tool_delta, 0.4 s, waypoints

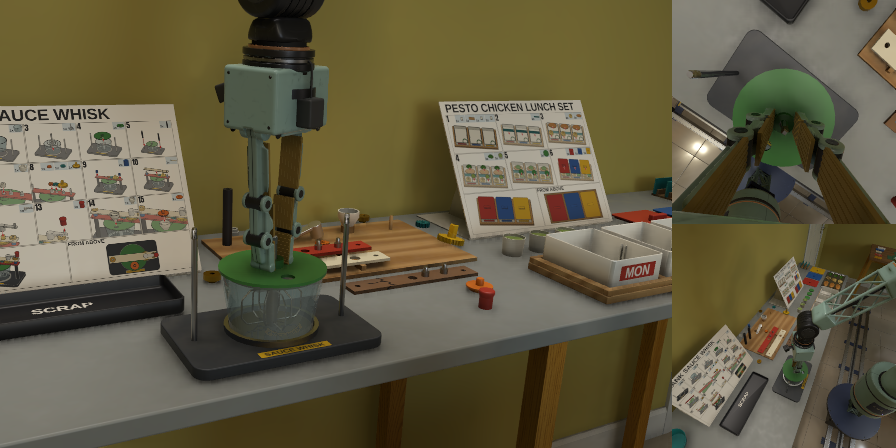R -67 312 941, 0 100 0, 52 0 85, 34. Base. Camera 1303, 2 28 96, 100 -6 0

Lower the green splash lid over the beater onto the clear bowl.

R500500492499500500499 B499500500
